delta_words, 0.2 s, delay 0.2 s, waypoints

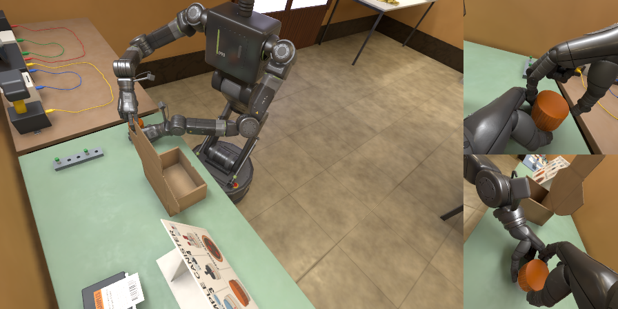R -326 767 800, -1 100 1, 23 1 -97, 68, tips 15 5 124, 24 88 125, 7 88 125, -10 40 66, -21 39 60. L -323 827 796, -59 59 56, 69 0 73, 51, tips 15 -15 124, 24 -80 126, 7 -81 126, -10 -43 56, -22 -41 51. Base. Camera 1648, 11 76 65, 99 -14 0

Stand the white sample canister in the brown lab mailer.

R near 1 ccw 46 tipright 1 close 1t500500500i501501500m500500500r500500500l500500500 L left 1 tipaway 0 close 14t503465490i498517497m499518496r501501500l500500500 B500500500
